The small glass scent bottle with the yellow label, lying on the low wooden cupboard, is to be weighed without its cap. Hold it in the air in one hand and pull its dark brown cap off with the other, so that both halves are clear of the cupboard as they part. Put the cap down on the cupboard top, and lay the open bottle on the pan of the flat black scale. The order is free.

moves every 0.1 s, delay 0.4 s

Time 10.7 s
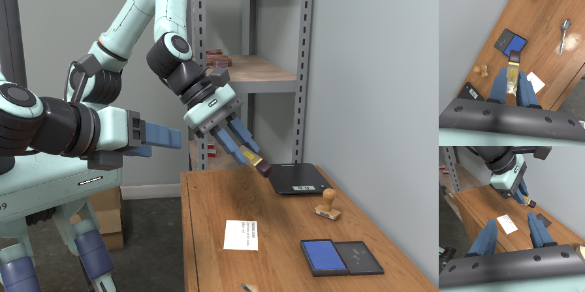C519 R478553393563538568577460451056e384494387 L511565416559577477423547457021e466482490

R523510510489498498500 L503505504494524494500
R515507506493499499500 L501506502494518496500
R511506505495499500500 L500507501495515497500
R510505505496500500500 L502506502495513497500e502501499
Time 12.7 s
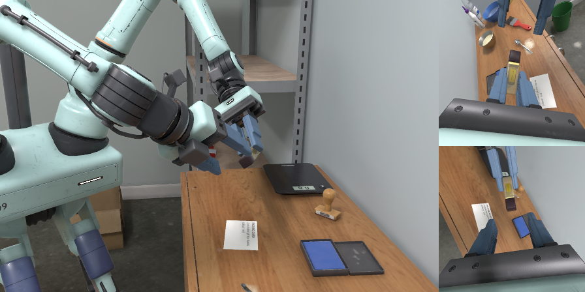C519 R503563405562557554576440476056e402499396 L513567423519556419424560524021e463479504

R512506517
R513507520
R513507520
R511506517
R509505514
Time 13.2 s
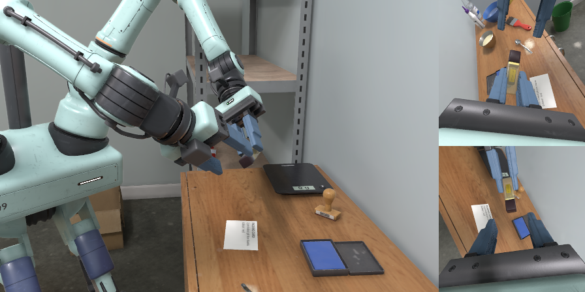C519 R504563406562557554576440477056e403499396 L513567423519556419424560524021e463479504

R507504510
R505503507
hold
hold
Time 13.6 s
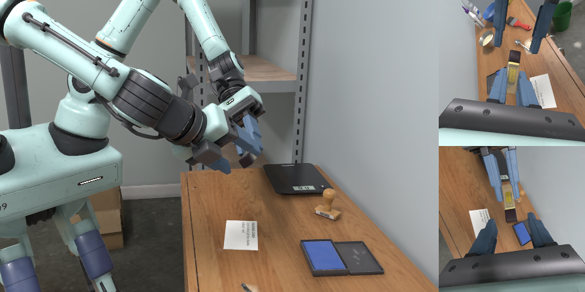C519 R508565412562557554576440476056e406501398 L513567423519556419424560524021e463479504

hold
hold
R500500500501500501460
R500500500501500501460
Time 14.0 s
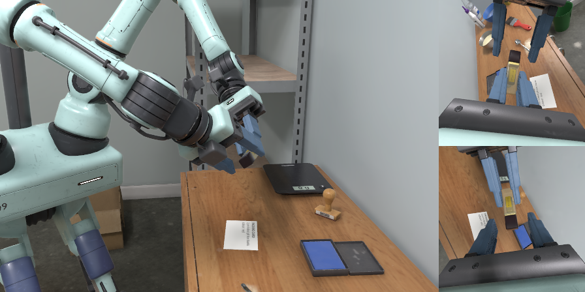C519 R510566414562558553576440476056e407501399 L513567423519556419424560524021e463479504

R500500500500500500460
R500500500500501500480
hold
hold
R500500500500500500500
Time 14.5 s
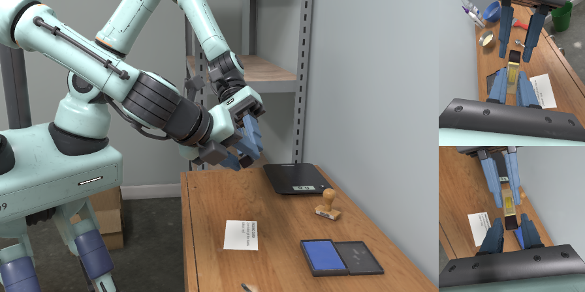C519 R510567415561558554577440476020e408502399 L513567423519556419424560524021e463479504

hold
R500500499 L500500501
R500500498 L500500502
R499500496 L501500504
R498500493 L502500505
R497500490 L502500508
R496500486 L504500510
R496499487 L503499510
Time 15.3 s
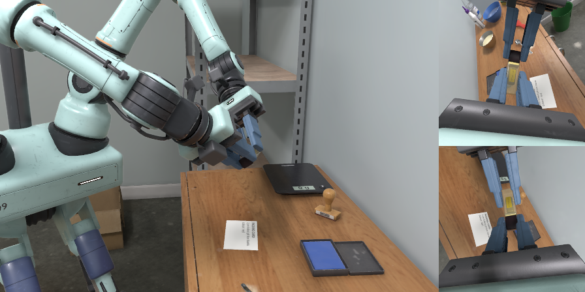C519 R510567415562558554577440476020e407502399 L513567423519556419424560524021e463479504

R496499489 L503500508
R497500490 L503500508
R497500491 L502500507
R498500494 L502500505
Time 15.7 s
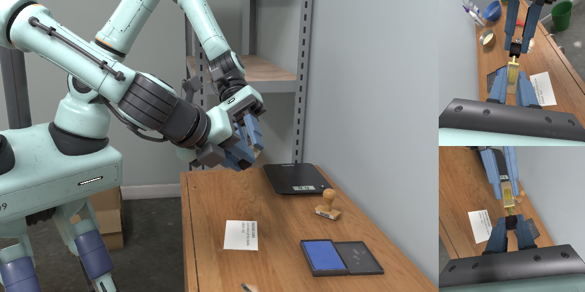C519 R509567412562558554576440476020e407502399 L513567425519556419424560524021e463479504

L501500503
hold
R500500499
hold
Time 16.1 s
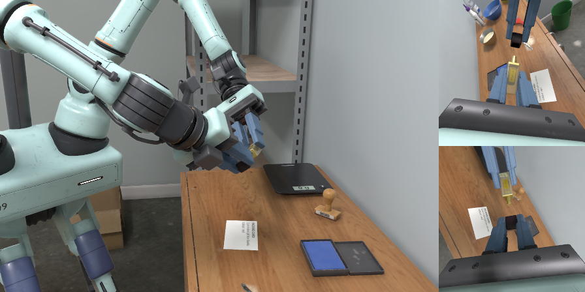C519 R508566409562557554576440476020e406502397 L514567428519556419424560524021e462478505

hold
R501501499501501501500 L503500506500497501500
R503501498502504503500 L508500514500494502500
R505503496503508505500 L515502527500488505500
R506505494504512508500 L522504538499482508500
R507509492506516510500 L528507549498475511500
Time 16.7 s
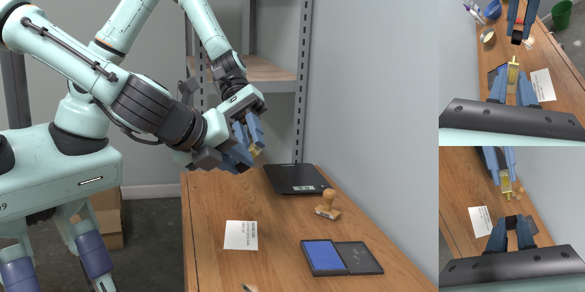C519 R508566408562558554576440476020e406502397 L514567429519556419424560524021e462478505

R508512491508520512500 L532509555498469513500
R508516491510524513500 L533511558497466514500
R509519491510526514500 L532513558497464515500
R509523490511527514500 L531516557496464515500
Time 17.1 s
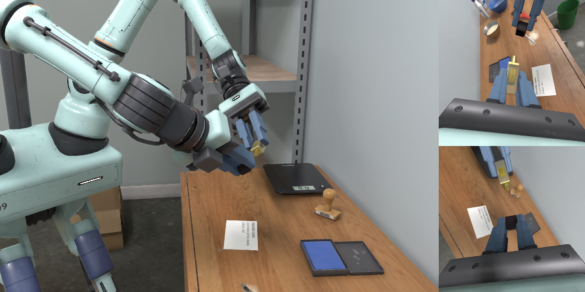C519 R509567407563559551577444470020e407502398 L518567435524556421419557516021e461478506

R510525490512527514500 L530518556495464515500
R511528490513527513500 L529520554494464515500
R512531490513527512500 L528522553493464515500
R513534490513527510500 L526524551493464515500
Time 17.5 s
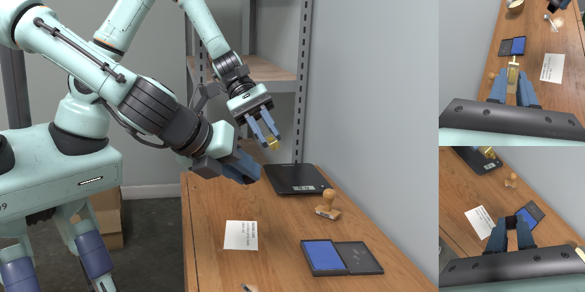C519 R511571405565563544575456451020e409502401 L526570449539559429412546490021e460477509

R512537490512525509500 L525527549492465514500
R512539492512523508500 L523529546492466513500
R511541493511521507500 L520532542492468512500
R509542495509517505500 L518534537493471511500
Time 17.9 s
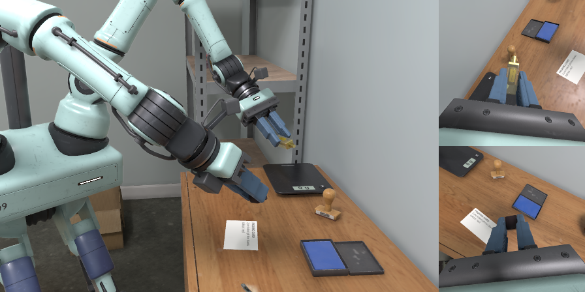C519 R515579402566568532561477424020e414505405 L536576469555563445418528450021e461478510

R506541495507513504500 L515536532493474509500
R504537496504508502500 L511537524494481507500
R502532498 L508537518496487505500
R501526499e506517499 L504534511e522522501
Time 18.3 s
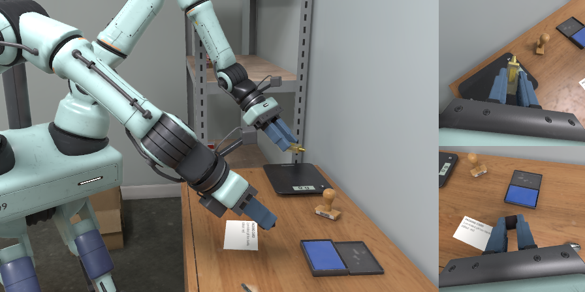C519 R518589399567570525543491410020e419511407 L543583481562567459435514425021e466482510

R500520500 L502528506
R500514500 L501521502
R500510500 L500515500
R500506500
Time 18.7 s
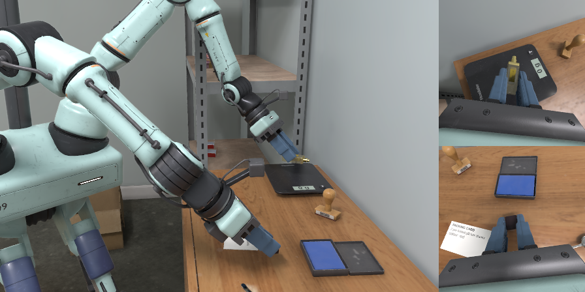C519 R520603398567572521530500405020e422519407 L547596492564571471458502409021e474488509

R500503500
hold
hold
R500500500500500500500
